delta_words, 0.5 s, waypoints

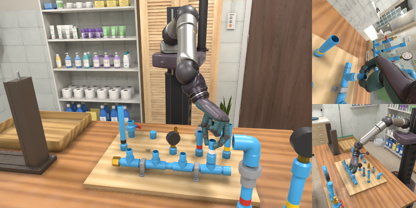R 165 356 602, -17 94 -29, 85 -1 -53, 14, tips 14 31 124, 25 60 125, 6 59 125, -10 43 56, -22 42 51. Base. Camera 1243, -1 35 94, 100 3 0

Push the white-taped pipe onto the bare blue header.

R left 1 up 26 away 11 tipaway 0 open 25t501485500i500518499m500518499r500498504l501498504 B499500500
